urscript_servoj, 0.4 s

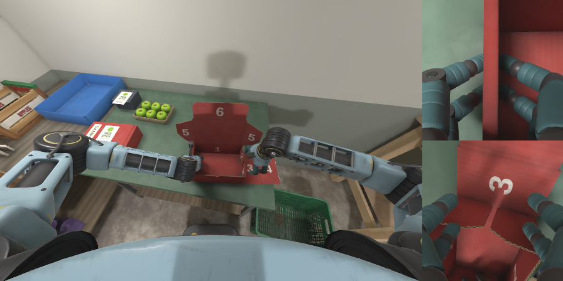R joints 49 58 -73 125 -128 79 57, 399 -182 87, 21 4 -98, -97 -15 -21, 71, tips 19 -43 131, 19 44 131, -19 44 131, -19 -47 131. L joints 69 32 -113 114 -158 74 10, 433 85 31, 56 2 -83, -5 -100 -6, 3, tips 19 11 127, 19 -9 127, -19 -8 127, -19 12 127. Torso joints 770. Base. Head 0 55. Camera 122 -1 640, 58 0 -82, 0 -100 0
servoj([0.8488, 1.0119, -1.2776, 2.1881, -2.2382, 1.3868, 0.9997]) # right
rq_move(93) # right
set_thumb([0.019, -0.043, 0.131]) # right
set_index([0.019, 0.044, 0.131]) # right
set_middle([-0.019, 0.044, 0.131]) # right
set_ring([-0.019, -0.047, 0.131]) # right
servoj([1.1993, 0.5610, -1.9677, 1.9887, -2.7533, 1.2955, 0.1687]) # left
rq_move(247) # left
set_thumb([0.019, 0.011, 0.127]) # left
set_index([0.019, -0.009, 0.127]) # left
set_middle([-0.019, -0.008, 0.127]) # left
set_ring([-0.019, 0.012, 0.127]) # left
set_torso([0.770])
set_base([0.000, 0.000, 0.0000])
set_head([-0.0023, 0.9581])

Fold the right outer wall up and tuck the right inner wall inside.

servoj([0.8154, 1.2848, -1.2581, 2.3928, -2.3934, 0.9932, 0.7306]) # right
rq_move(115) # right
set_thumb([0.019, -0.039, 0.131]) # right
set_index([0.019, 0.039, 0.131]) # right
set_middle([-0.019, 0.039, 0.131]) # right
set_ring([-0.019, -0.039, 0.131]) # right
servoj([1.1886, 0.5532, -1.9773, 1.9688, -2.7817, 1.2881, 0.1790]) # left
rq_move(255) # left
set_thumb([0.019, -0.002, 0.121]) # left
set_index([0.019, 0.013, 0.115]) # left
set_middle([-0.019, 0.012, 0.115]) # left
set_ring([-0.019, -0.010, 0.116]) # left
set_base([0.000, 0.000, -0.0001])
